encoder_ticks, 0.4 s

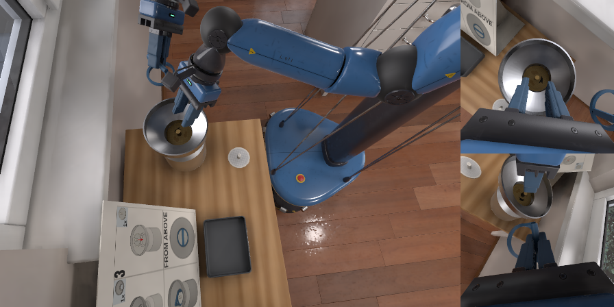R joints -11 28 63 41 -69 42, 647 30 258, 25 67 -70, 52 51 68, 10. L joints -16 12 87 -22 -79 -131, 586 153 220, 41 26 -87, 54 -84 0, 32. Torso joints 845. Base. Camera 506 447 751, -5 -34 -94, -100 4 4
1928,2363,2767,2517,1265,2521,10,1863,2185,3038,1801,1145,557,32,845,0,0,2048

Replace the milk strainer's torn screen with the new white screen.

1928,2364,2766,2517,1266,2521,0,1881,2207,2958,1802,1205,562,32,845,0,0,2048
